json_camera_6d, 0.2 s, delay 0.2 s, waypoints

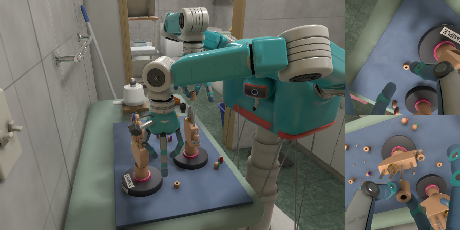R 63 -69 777, 2 91 41, -75 29 -60, 12, tips 0 -13 123, 76 0 122, 0 13 123, -79 0 121. L -23 102 643, 1 91 41, -100 3 -5, 30, tips 0 22 123, 96 0 108, 0 -21 123, -96 0 108. Base. Camera 526, -1 -91 -41
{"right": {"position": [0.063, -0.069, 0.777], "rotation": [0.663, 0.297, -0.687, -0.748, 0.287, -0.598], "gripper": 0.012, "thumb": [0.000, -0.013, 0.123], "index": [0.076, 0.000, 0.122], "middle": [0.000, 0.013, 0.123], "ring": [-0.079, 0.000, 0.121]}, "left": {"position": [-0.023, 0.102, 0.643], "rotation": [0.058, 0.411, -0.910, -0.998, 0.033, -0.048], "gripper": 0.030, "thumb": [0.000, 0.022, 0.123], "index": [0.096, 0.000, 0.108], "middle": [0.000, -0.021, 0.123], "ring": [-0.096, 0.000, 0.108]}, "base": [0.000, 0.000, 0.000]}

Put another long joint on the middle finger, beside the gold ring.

{"right": {"position": [0.062, -0.057, 0.786], "rotation": [0.671, 0.300, -0.678, -0.741, 0.294, -0.604], "gripper": 0.000, "thumb": [0.000, -0.004, 0.118], "index": [0.076, 0.000, 0.122], "middle": [0.000, 0.000, 0.116], "ring": [-0.079, 0.000, 0.121]}, "left": {"position": [-0.023, 0.102, 0.643], "rotation": [0.045, 0.413, -0.910, -0.999, 0.028, -0.037], "gripper": 0.031, "thumb": [0.000, 0.023, 0.123], "index": [0.096, 0.000, 0.109], "middle": [0.000, -0.021, 0.123], "ring": [-0.096, 0.000, 0.109]}, "base": [-0.001, 0.000, 0.000]}
